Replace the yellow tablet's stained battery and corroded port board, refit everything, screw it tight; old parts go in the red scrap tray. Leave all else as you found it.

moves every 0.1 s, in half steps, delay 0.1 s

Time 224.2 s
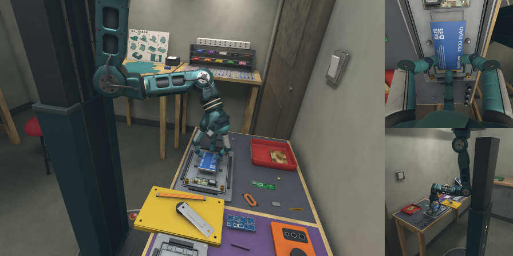C529 R521605396500600500428500570039t500468652i531518652m487508646e444546399

R499506496
hold
hold
R500502498502500498500
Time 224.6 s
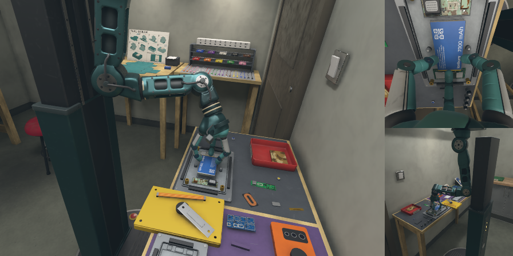C529 R521607395499600500428500569039t500468652i531518652m487508646e443546400

R500506498503500495500
R500508498503500497500
R500508500
R500506500
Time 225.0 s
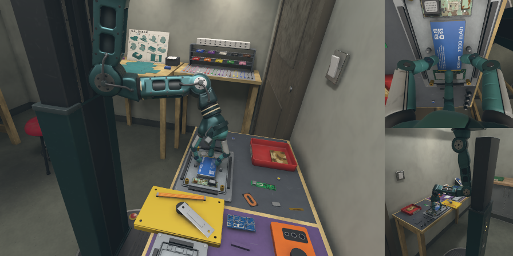C529 R521608395501600502428499569039t500468652i531518652m487508646e442546400

R500506500
hold
hold
R500500500
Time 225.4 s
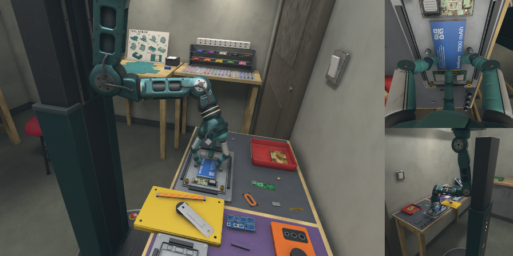C529 R521609395501600502428499569039t500468652i531518652m487508646e442546400

hold
Rt500513496
Rt500508498i487492496m495503503
R500500500t500499500i496498499m486508505
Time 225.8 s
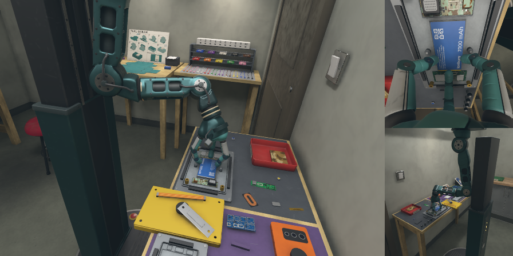C529 R521609395501600502428499569040t500467652i531518652m486508647e442546400

Rt500493501i503502500m480512506
Rt500492500i504502500m483510503
Rt500492500i505503500
Rt500496500i503502500
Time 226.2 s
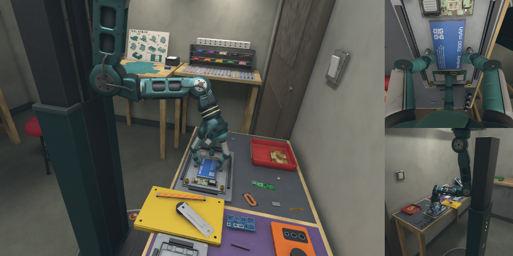C529 R521609395501600502428499569062t500460652i534520652m466519652e442546400

Rt500499500i501501500
R500498500t500500501
R500488500
R500476500
R500466500
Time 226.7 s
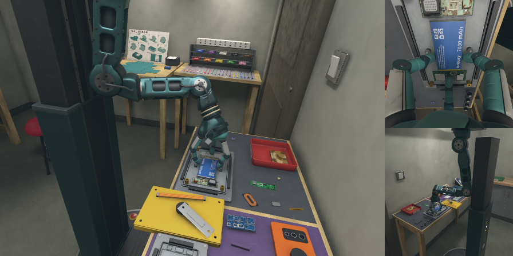C529 R521607395501600502428500569065t500459653i535520652m465520652e442546400

R500464500
R500476500
hold
R500498500
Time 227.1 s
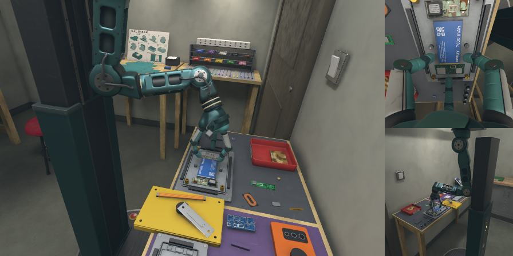C529 R521602395501600502428499569065t500459653i535520652m465520652e442546400

hold
hold
Rt500494501i505503502m495503502
Rt500480503i517510504m482510504
Rt500470502i528516502m472516502
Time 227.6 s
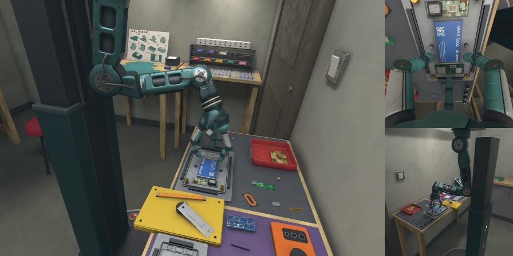C529 R521602395501600502428499569080t500451655i542524655m458524654e442546400

Rt500465498i531518498m470517498
Rt500478497m478512496
Rt500487497
Rt500494499
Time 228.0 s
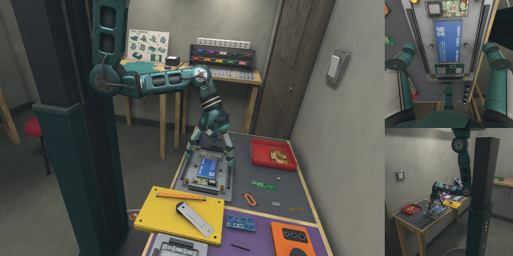C529 R521602395501600502428499569148t500418653i572541653m428541653e442546400

hold
hold
R501500494500506500500t500507500i498499500m503498501
R499502488500514500500t500513500i493496500m508495501
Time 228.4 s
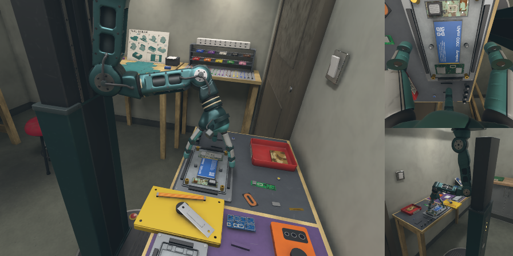C529 R521602394501600502430500571147t500419653i571541653m429541653e442546400

R500504480500522500500t500512499i491495499m511494500
R500504473500528500500t500509499i491495499m509495499
R501504467500534500500t500506499i491495499m509495499
R499504465500536502500t500505500i490494500m510494500
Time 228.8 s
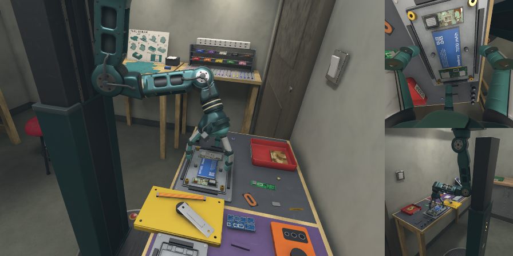C529 R521602389502600502444499583122t500430652i560535652m440534652e444546401

R499504465498536502500t500505500i489494500m511494500
R501504465498536502500t500506500i489494500m511494500
R501504467498536500500t500508500i489494500m511494500
R499504465498536500500t500508500i489494500m511494500
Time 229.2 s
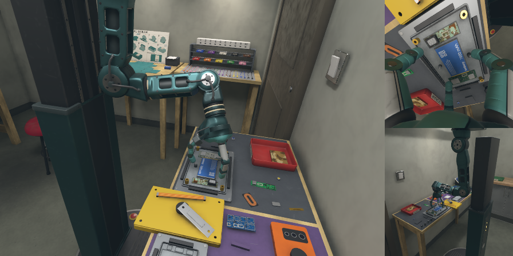C529 R521603382501600501467499595097t500438652i547527652m454527652e449547402

R499504465498536500500t500509500i489494497m511494496
R499504465500536502500t500509500i490494492m510494491
R501504467500536502500t500509500i490494488m510494487
R501506467498536502500t500510499i489494487m510494488
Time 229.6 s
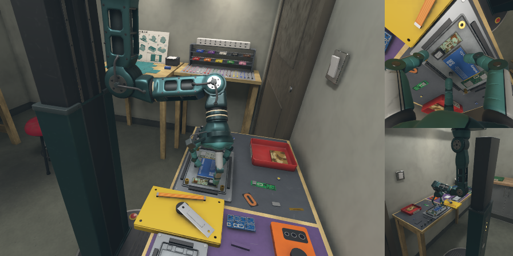C529 R521604375500600501493499600067t500449652i533519645m468519644e454547402

R501504465498536500500t500512493i490494492m510494493
R499504467498534500500t500512489i497498496m503498497
R499504476498526500500t500512486i497499499m503498499
R499506484498518500500t500511491i497499500m502499500
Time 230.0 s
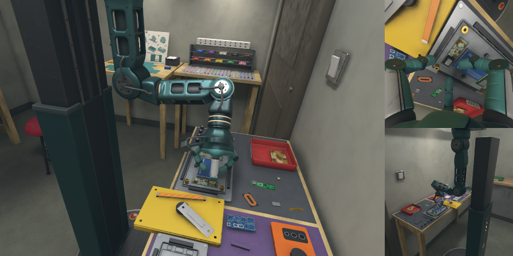C529 R521605368500600500518500598043t500467639i525514637m476514637e459548402

R500504492t500509495
Rt500499504i498499499m503499499
R500500500500500500500t500497502i495497497m506497497
Rt500498499i499500500m501500500
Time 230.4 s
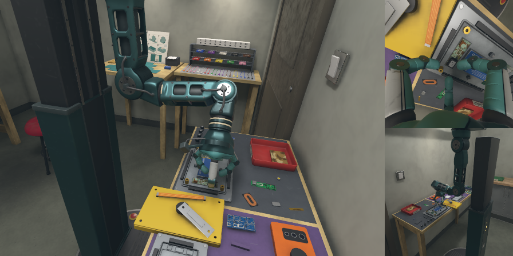C529 R521606367500600500521500598036t500469640i521512636m479512636e460548401

Rt500505497
Rt500505498
R500508500
R500524500
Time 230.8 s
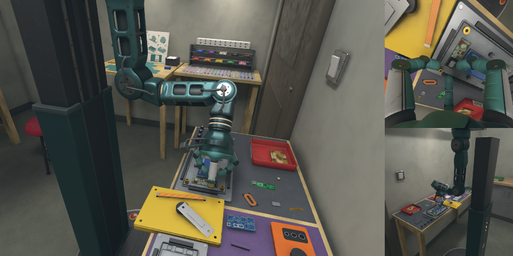C529 R521606367500600500521500598034t500474637i521512636m478512636e460548401

R502534502
R502532502
R500522500
R500510500500498500500
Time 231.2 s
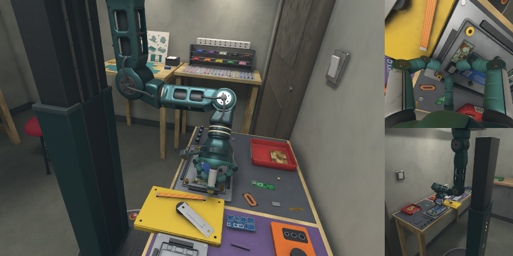C529 R521613368500600500521500598034t500474637i522512636m478512636e461548401

hold
R500498500
hold
Rt500505500i496498500m504498500
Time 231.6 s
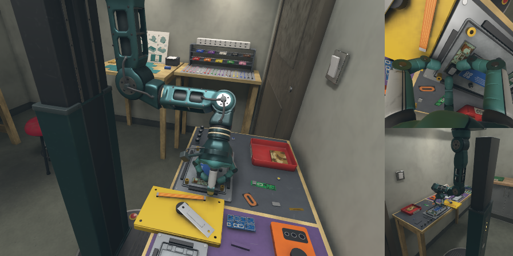C529 R521613368500600500520500598034t500474637i522512636m478512636e461548401

hold
Rt500505500i496497500m504497500
Rt500504500i498499500m502499500
Rt500503500i500500499m500500499
